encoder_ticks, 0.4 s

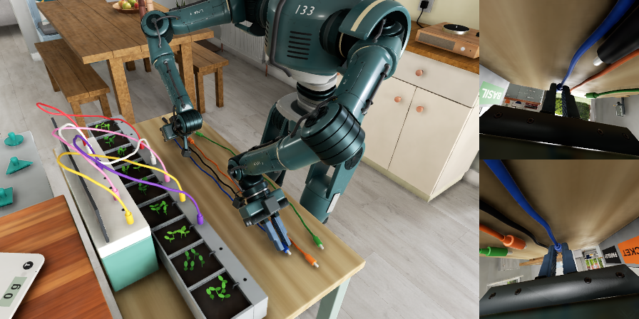R joints 81 23 -133 100 68 -97 -1, 360 -281 21, 0 -77 -64, 100 -1 0, 12. L joints 80 28 -131 103 65 -99 -1, 347 301 20, -2 76 -65, -100 -2 1, 12. Torso joints 465. Base. Camera 727 670 673, -45 -65 -61, -82 57 0
2975,2308,537,3186,2826,939,2042,12,2955,2370,560,3221,2786,921,2034,12,465,0,0,2048

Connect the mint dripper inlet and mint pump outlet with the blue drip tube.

3063,2394,587,3391,2870,878,2159,0,3005,2453,581,3343,2785,913,2101,0,465,0,0,2048
